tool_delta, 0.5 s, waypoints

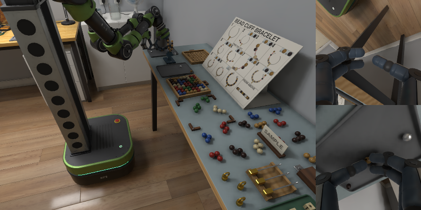R 30 496 1196, -2 100 7, -97 -4 25, 3, tips 0 -11 129, 12 10 131, -12 9 130. L -73 566 1361, 13 87 -48, 52 35 77, 13, tips 0 15 130, 12 -15 131, -12 -14 131. Base. Camera 1308, 0 63 77, 100 0 0

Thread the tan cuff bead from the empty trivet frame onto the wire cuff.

R501499505500500500499t500501500i500498499m500500500 L500500500500500500499t500500500i500500500m500500500 B500500500
